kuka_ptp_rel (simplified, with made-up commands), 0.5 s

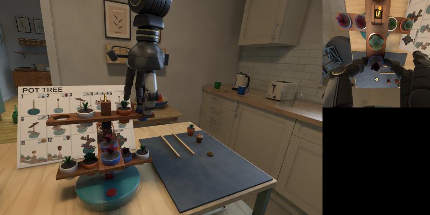R joints -21 28 -10 104 7 47 22, 682 147 259, 4 2 -100, 97 -25 4, 41, tips 0 -34 175, 30 105 172, 0 30 178, -30 104 172. Torso joints 616. Camera 285 389 399, 75 -59 -29, -60 -80 5

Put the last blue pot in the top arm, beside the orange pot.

PTP_REL {A1 1.03, A2 -1.98, A3 -0.45, A4 -1.59, A5 -0.46, A6 3.55, A7 -0.95}
GRIP(62.3)
SET_thumb({thumb_x 0.0, thumb_y -11.2, thumb_z 0.9})
SET_index({index_x 0.0, index_y 12.1, index_z -8.5})
SET_middle({middle_x 0.0, middle_y 11.7, middle_z 0.1})
SET_ring({ring_x 0.0, ring_y 13.9, ring_z -9.1})
